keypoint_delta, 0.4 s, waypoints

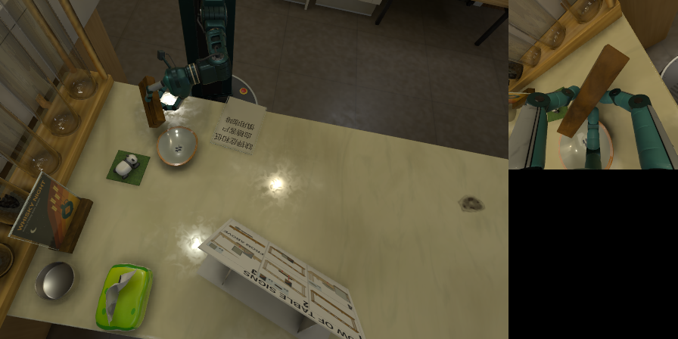R -235 812 591, -68 73 -9, 66 66 36, 28, tips 0 -32 153, 15 9 148, -15 9 149. Base. Camera 1673, 10 91 40, 99 -10 0

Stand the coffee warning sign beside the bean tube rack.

R434541453481469560458462523t500527488i485491491m514491490 B500500500
